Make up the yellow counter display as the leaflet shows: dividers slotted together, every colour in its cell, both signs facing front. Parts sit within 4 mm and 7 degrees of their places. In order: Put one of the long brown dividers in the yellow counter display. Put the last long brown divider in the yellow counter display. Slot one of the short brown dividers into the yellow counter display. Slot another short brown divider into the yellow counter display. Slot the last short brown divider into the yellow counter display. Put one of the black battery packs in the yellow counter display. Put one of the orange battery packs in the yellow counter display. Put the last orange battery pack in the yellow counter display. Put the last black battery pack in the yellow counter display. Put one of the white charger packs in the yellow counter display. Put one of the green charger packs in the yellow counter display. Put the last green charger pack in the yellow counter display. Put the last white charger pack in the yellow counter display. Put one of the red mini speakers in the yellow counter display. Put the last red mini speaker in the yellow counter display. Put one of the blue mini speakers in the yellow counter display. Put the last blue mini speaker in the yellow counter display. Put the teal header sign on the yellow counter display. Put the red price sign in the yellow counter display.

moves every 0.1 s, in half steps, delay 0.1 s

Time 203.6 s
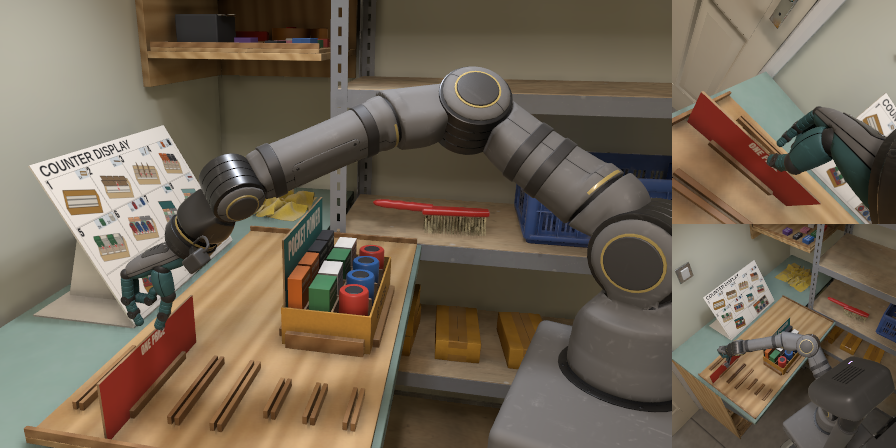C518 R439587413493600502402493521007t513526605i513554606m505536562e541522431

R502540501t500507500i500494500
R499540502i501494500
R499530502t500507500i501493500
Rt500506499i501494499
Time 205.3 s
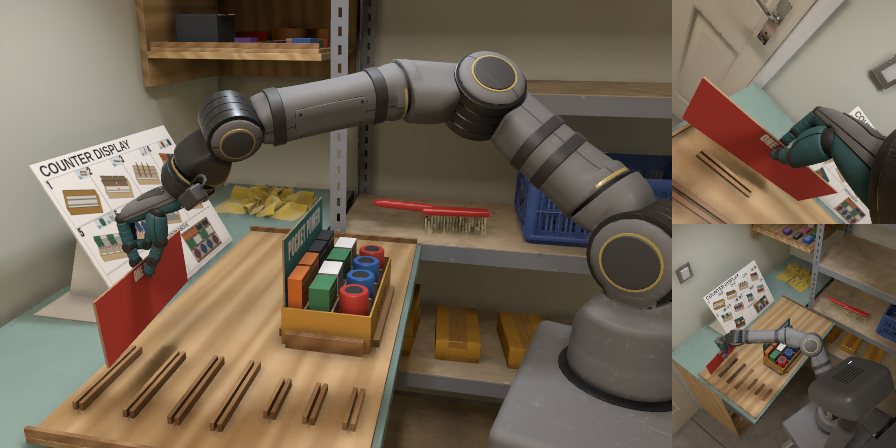C518 R439569414493600502403493521000t512534604i514546606m505536556e544517430

R597400559e603446529
R619432571496500500500e626450537
R633456579496500500500e639460538
R638470584494500499500e644474536
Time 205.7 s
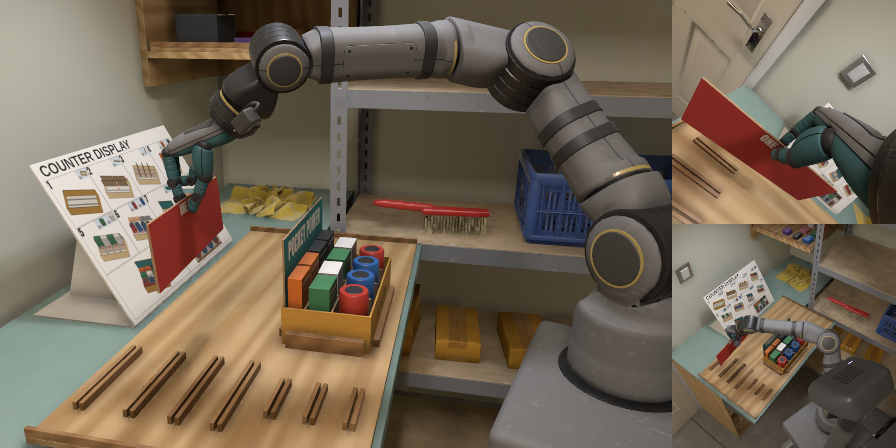C518 R452551422492600500403492521000t512534604i514546606m505536556e559509434

R640476584494500499500e643492533
R640476584494500499500e641510532
R640476584494500499500
R639476586494500499500
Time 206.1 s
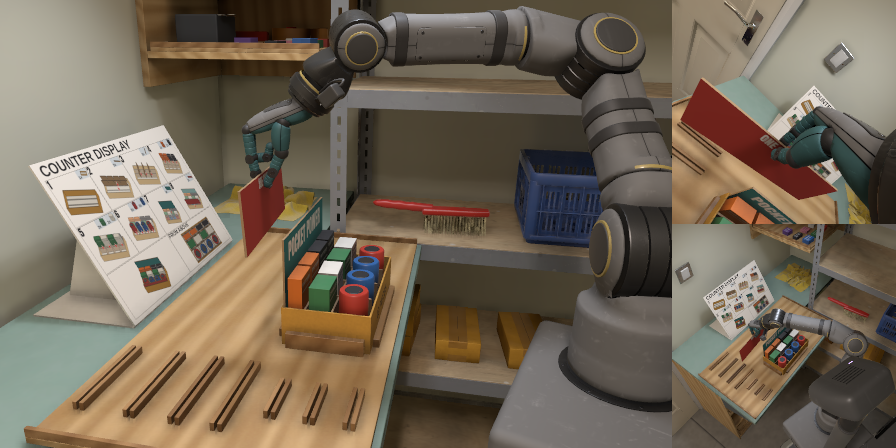C518 R478545437491600496403492521000t512534604i514546606m505536556e583506440

R641476587494500499500
R641476587494500499500t502506499m500501499
R642478585494500499500
R634500582494500499500e601570506
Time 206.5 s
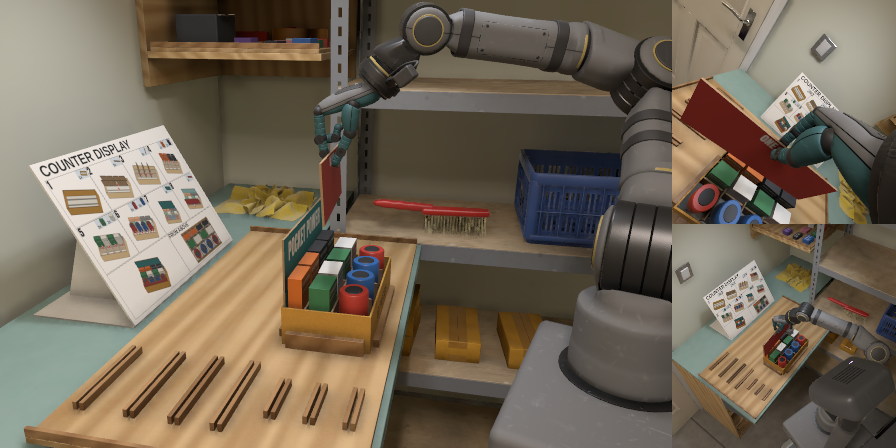C518 R500541451491599493403492522000t513534605i514546606m505537556e605513443

R626532576494500499500
R599574562
R564608542
R532628521
